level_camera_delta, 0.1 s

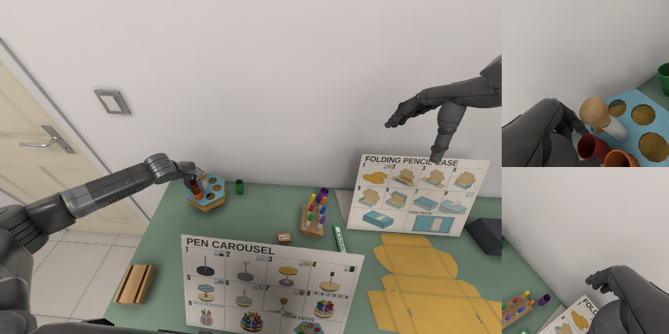R 335 230 305, 0 100 0, -17 0 98, 96, tips 15 -12 123, 21 106 124, 4 106 125, -13 107 122, -28 104 102. L -235 572 463, 0 100 1, -9 1 -100, 17, tips 15 -25 124, 15 -68 125, 7 -45 62, -10 -42 56, -22 -42 51. Base. Head 5 46. Camera 689, 0 72 69, 100 0 0

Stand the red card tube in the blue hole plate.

R500500500t500500500r500500500 L500506500500500500485t501489498i502511498m500500500r500500500l501501501 B500500500 E500500
